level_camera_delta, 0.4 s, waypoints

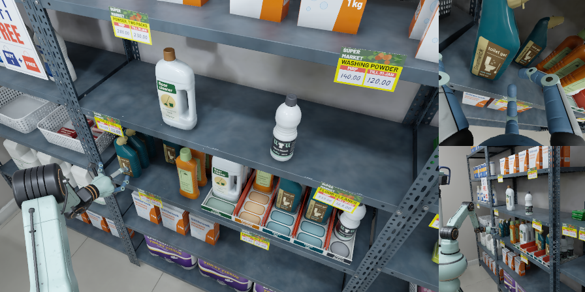R -390 965 857, 51 26 82, 85 0 -52, 88, tips 0 -115 125, 18 10 147, -18 11 147. Base. Camera 1071, 0 69 72, 100 0 0

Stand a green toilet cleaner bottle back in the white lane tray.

R539499570500499501501t500500499i500500500m500500500
